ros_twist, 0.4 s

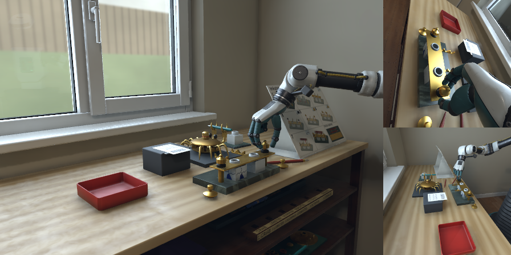R 462 -471 91, -1 0 -100, 88 48 -1, 28, tips 15 26 124, 24 69 125, 6 69 125, -10 41 59, -22 39 54. Base. Camera 384 495 317, 32 -93 -18, -95 -32 -2

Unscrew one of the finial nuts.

twist: {linear: {x: 0.001, y: 0.002, z: -0.001}, angular: {x: 0.01, y: -0.01, z: -1.46}}
gripper: {position: 0.031}
thumb: {thumb_x: 0.000, thumb_y: -0.004, thumb_z: 0.000}
index: {index_x: 0.000, index_y: 0.002, index_z: 0.000}
middle: {middle_x: 0.000, middle_y: 0.000, middle_z: 0.000}
ring: {ring_x: 0.000, ring_y: -0.004, ring_z: 0.008}
little: {little_x: -0.001, little_y: 0.000, little_z: 0.004}
cmd_vel: {linear: {x: 0.000, y: 0.000}, angular: {z: 0.000}}
